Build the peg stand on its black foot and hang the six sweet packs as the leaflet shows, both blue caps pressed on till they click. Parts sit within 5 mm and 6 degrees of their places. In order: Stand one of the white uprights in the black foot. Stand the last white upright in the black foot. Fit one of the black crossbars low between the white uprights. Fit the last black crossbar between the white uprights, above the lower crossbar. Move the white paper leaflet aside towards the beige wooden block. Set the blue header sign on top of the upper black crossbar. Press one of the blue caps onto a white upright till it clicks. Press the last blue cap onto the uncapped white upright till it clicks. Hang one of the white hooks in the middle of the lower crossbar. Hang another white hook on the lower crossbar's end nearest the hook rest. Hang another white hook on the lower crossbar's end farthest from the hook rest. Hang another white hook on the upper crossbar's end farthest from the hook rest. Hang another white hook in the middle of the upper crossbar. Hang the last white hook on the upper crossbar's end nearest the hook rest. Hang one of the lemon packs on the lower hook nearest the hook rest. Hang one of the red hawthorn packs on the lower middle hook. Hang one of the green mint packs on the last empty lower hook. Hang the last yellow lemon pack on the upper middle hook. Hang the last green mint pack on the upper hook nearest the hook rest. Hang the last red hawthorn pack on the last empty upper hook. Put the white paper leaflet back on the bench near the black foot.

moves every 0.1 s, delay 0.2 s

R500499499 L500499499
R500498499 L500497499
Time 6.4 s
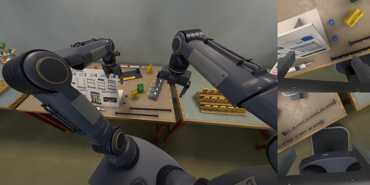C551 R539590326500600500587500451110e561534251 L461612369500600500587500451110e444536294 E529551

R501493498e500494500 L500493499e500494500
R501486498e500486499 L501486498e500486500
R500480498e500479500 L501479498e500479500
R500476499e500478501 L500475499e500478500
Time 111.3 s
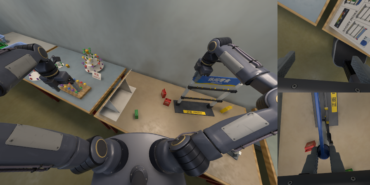C555 R597617361499600500489500401021e613563284 L399610332500600500600500500110e421534259 E500554

R500499499
R500500499
R500502499
R500502499500500499520
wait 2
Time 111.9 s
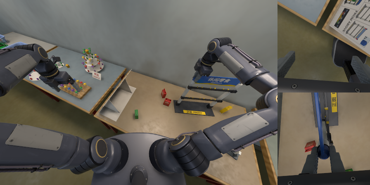C555 R598617361499600500489500401021e613563284 L399610332500600500600500500110e421534259 E500554

hold
hold
hold
hold
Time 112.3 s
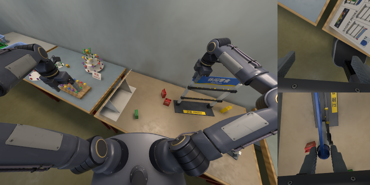C555 R598618361500600500489500401033e613563284 L399610332500600500600500500110e421534259 E500554

R499496499
R499490499
R500480498
R500473497
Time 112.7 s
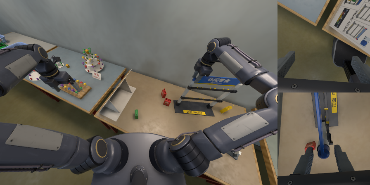C555 R598617361500600499489499401041e613563284 L399610332500600500600500500110e421534259 E500554

R499472490
R498476481500500500507
R499484467
R499491457
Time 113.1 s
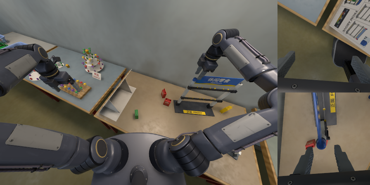C555 R597607358500600500489500401041e611560283 L399610332500600500600500500110e421534259 E500554

R498497454
R497499457e479473454
R497501459500500501500
R498501463e479482463
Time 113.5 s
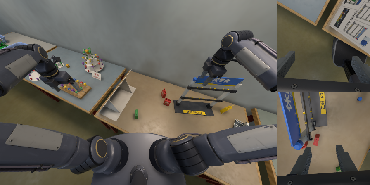C555 R597603345500600500489500401048e608551267 L399610332500600500600500500110e421534259 E500554

R499502465e495496468
R500502467e509508471
R500501472e513513475
R500499478e512512482
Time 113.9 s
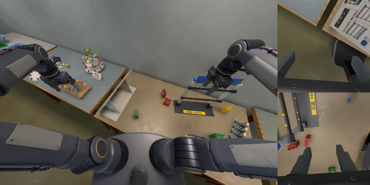C555 R596604328500600500489500401048e601544251 L399611333500600500600500500110e421535260 E500554

R499499488e507507491
hold
hold
R500499499
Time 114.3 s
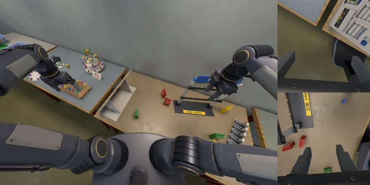C555 R596604321499600500489500401048e605548243 L399610333500600500600500500110e421534260 E500554

hold
hold
R500500500500501499500
R502502501500502497500
R504505502501504495500e489491500
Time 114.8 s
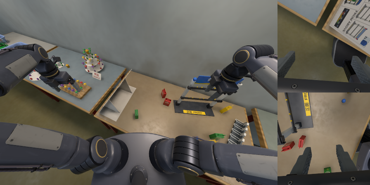C555 R596604320499600500489500401048e605548243 L399610333500600500600500500110e421534260 E500554

R507508502502507493500e483487500
R509512503502509491500e477483503
R512517504502510489500e472481508
R514522504501511487500e468480513
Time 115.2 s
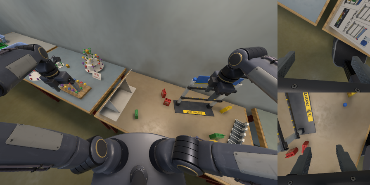C555 R597606321506600501483502401048e601545243 L399610333500600500600500500110e421534260 E500554

R516527503500511486500e466481519
R518532500499510487500e466483526
R520538496499510488500e468486532
R520544491498509489500e471490538
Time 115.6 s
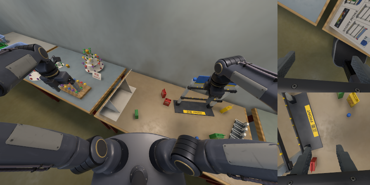C555 R603615323523597500469507405048e588537248 L399610333500600500600500500110e421534260 E500554

R519548486497508491500e476496543
R517551480495507493500e482501546
R514551475495507496500e488506546
R510550471495506498500e493509545
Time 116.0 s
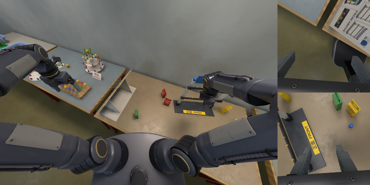C555 R612636319539592491457509410048e576532264 L399611333500600500600500500110e421534259 E500554

R506545470496506500500e498512539
R503539470496505501500e502513534
R500532473496505502500e504513528
R499525477497504502500e505511522
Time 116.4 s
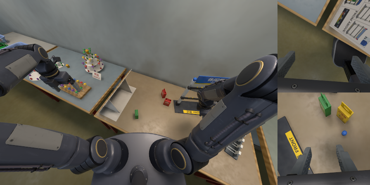C555 R616656308540590480449504414048e572536282 L399610333500600500600500500110e421534259 E500554

R498517483498503502500
R499508491
R499502496
hold
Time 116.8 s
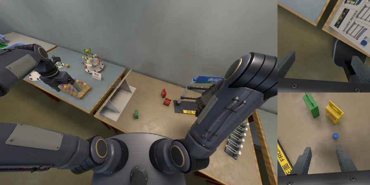C555 R615666300536590475445499416048e574541292 L399610333500600500600500500110e421534259 E500554

hold
hold
R501504498500503500500
R501510496500508500500
R501520492500516499500
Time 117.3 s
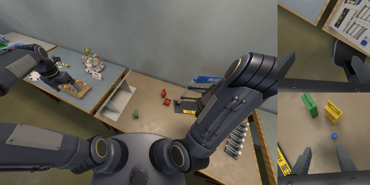C555 R615666299536590475445498416048e574541293 L399610333500600500600500500110e421534259 E500554

R501528489499523499500
R502536486499528499500
R502538486500530499500
R501538486500530498500
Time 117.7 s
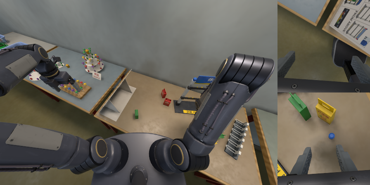C555 R616672298532589469432499426048e575548302 L399610333500600500600500500110e421534260 E500554

R500533488500526499500
R500524491500519499500
R500514495500512500500
R500506498
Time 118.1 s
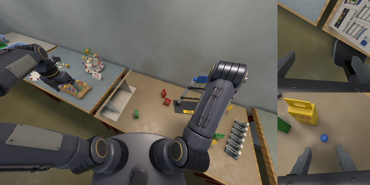C555 R616689292517588456407500464048e584562314 L399610332500600500600500500110e421534259 E500554

hold
R500499499500500500500
hold
R500500499
R502504497
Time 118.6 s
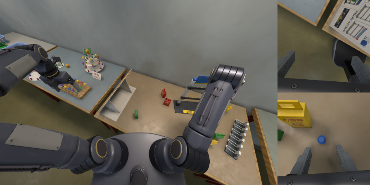C555 R616693291512588455403500474048e587566315 L399610332500600500600500500110e421534259 E500554

R505509494500500499484
R506516490
R505521488e512519506
R504523488e513521506
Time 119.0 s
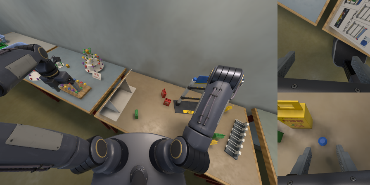C555 R617695289512588454403500475048e588568316 L399610333500600500600500500110e421534259 E500554

R503520489501500500500
R502515491
R501509494
R501504498
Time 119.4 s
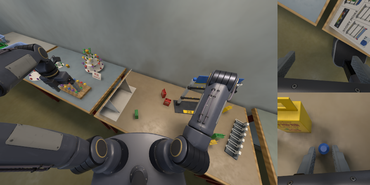C555 R619704285512588454403500475032e592576319 L399610333500600500600500500110e421534259 E500554

R500501499
hold
R499499499500500500468
hold
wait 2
